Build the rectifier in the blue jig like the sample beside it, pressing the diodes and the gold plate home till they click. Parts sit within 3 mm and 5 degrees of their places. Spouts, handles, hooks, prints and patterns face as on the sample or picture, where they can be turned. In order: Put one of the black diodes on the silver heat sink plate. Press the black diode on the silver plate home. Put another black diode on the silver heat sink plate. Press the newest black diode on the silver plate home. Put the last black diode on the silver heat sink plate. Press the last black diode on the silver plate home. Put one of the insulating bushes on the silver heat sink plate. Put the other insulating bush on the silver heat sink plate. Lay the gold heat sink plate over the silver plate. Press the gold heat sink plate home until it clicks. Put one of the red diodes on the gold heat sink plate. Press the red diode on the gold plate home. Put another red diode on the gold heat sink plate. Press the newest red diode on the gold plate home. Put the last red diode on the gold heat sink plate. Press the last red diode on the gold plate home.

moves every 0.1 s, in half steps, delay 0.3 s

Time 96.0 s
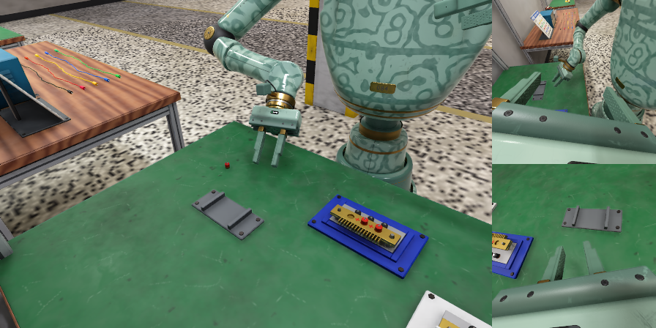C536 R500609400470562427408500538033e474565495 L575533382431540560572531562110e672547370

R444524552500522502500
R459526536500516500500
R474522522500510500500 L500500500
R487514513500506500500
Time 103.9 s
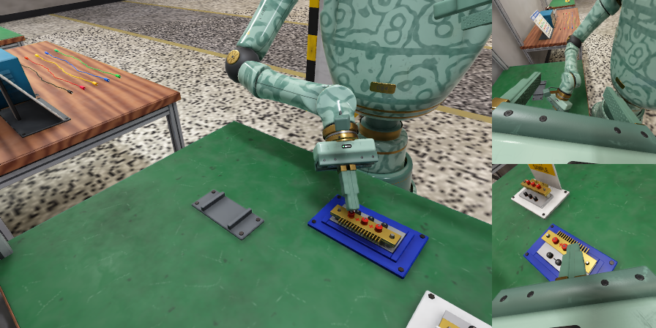C536 R543611361504561421400499494000e492572458 L575533382431540560572531562110e672547370

R497538505
R495540505
hold
R493540504
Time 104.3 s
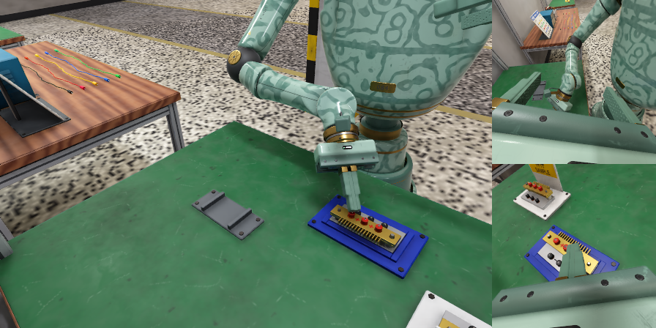C536 R543611360504558419400499494000e492573458 L575533383431540560572531562110e672547370

hold
hold
R493528506
R494516508
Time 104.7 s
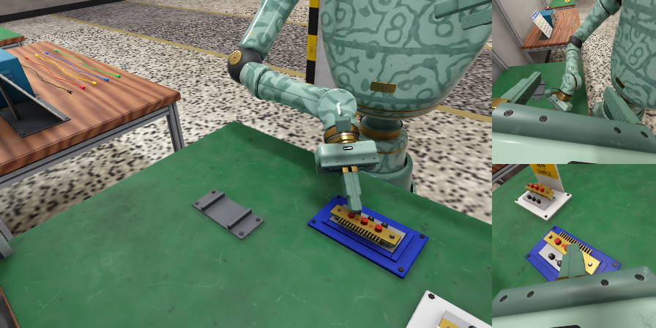C536 R544611360505557418400499494000e493573459 L575533383431540560572531562110e672547370

R492496510
R492472518506502501540
R492456545
R495456567
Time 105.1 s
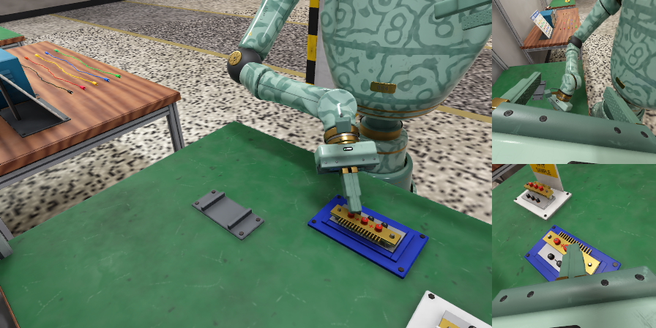C536 R544611360505558419400499494000e493573458 L575533382431540560572531562110e672547370

R495468567
R496478554
R499488537
R500494525
